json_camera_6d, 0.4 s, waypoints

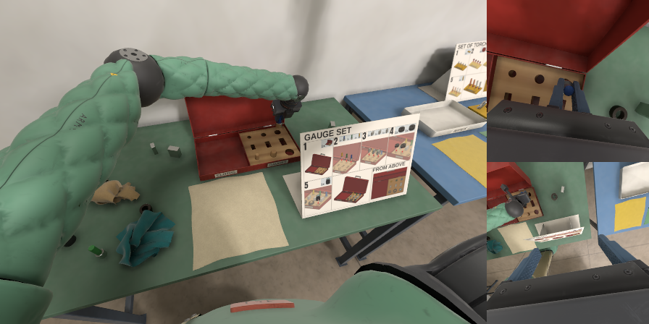R 469 -461 415, 0 65 76, 97 -19 16, 110. L 161 -198 904, -10 28 96, 97 -19 16, 15. Base. Head -14 49. Camera 664, 0 -65 -76
{"right": {"position": [0.469, -0.461, 0.415], "rotation": [-0.246, -0.732, 0.635, 0.969, -0.189, 0.158], "gripper": 0.110}, "left": {"position": [0.161, -0.198, 0.904], "rotation": [-0.223, -0.942, 0.251, 0.970, -0.189, 0.155], "gripper": 0.015}, "base": [0.000, 0.000, 0.000], "head": [-0.249, 0.849]}

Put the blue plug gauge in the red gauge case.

{"right": {"position": [0.469, -0.461, 0.415], "rotation": [-0.246, -0.733, 0.635, 0.969, -0.189, 0.157], "gripper": 0.110}, "left": {"position": [0.162, -0.191, 0.913], "rotation": [-0.223, -0.942, 0.250, 0.970, -0.189, 0.155], "gripper": 0.010}, "base": [0.000, 0.000, 0.000], "head": [-0.249, 0.849]}
